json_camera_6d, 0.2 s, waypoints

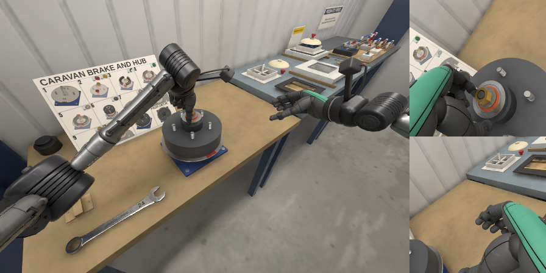R 220 -84 488, -75 20 62, 39 -63 67, 75, tips 15 2 125, 21 91 125, 4 92 126, -12 92 122, -28 93 108. L -53 -70 514, -3 71 70, 15 70 -70, 25, tips 15 -19 124, 14 -76 126, 7 -44 74, -10 -40 66, -22 -39 59. Base. Head 0 36. Camera 484, 0 -72 -69
{"right": {"position": [0.220, -0.084, 0.488], "rotation": [-0.531, -0.750, -0.395, 0.387, -0.629, 0.674], "gripper": 0.075, "thumb": [0.015, 0.002, 0.125], "index": [0.021, 0.091, 0.125], "middle": [0.004, 0.092, 0.126], "ring": [-0.012, 0.092, 0.122], "little": [-0.028, 0.093, 0.108]}, "left": {"position": [-0.053, -0.070, 0.514], "rotation": [0.989, -0.081, 0.124, 0.145, 0.700, -0.699], "gripper": 0.025, "thumb": [0.015, -0.019, 0.124], "index": [0.014, -0.076, 0.126], "middle": [0.007, -0.044, 0.074], "ring": [-0.010, -0.040, 0.066], "little": [-0.022, -0.039, 0.059]}, "base": [0.000, 0.000, 0.000], "head": [-0.001, 0.620]}

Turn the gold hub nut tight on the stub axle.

{"right": {"position": [0.222, -0.084, 0.490], "rotation": [-0.528, -0.751, -0.396, 0.387, -0.628, 0.676], "gripper": 0.075, "thumb": [0.015, 0.002, 0.125], "index": [0.022, 0.092, 0.125], "middle": [0.004, 0.092, 0.126], "ring": [-0.012, 0.093, 0.122], "little": [-0.028, 0.093, 0.108]}, "left": {"position": [-0.028, -0.068, 0.514], "rotation": [0.990, -0.074, 0.117, 0.135, 0.701, -0.700], "gripper": 0.027, "thumb": [0.015, -0.020, 0.124], "index": [0.014, -0.080, 0.125], "middle": [0.007, -0.044, 0.074], "ring": [-0.010, -0.040, 0.066], "little": [-0.021, -0.039, 0.059]}, "base": [0.001, 0.000, -0.002], "head": [-0.002, 0.620]}
